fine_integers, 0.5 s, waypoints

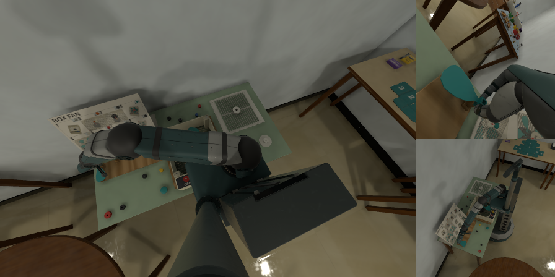R 351 672 801, 31 0 -95, 2 100 0, 4, tips 15 32 124, 16 59 125, 7 44 63. Base. Camera -8 153 1573, 34 -13 -93, -37 -93 0
35083,67172,80059,294,28298,-2,438,1513,3220,12380,1580,5879,12490,657,4437,6341,0,0,0

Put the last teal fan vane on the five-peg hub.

35067,67149,81553,295,28299,-8,0,1543,3889,12196,1673,5238,12254,656,4516,6212,-11,0,5
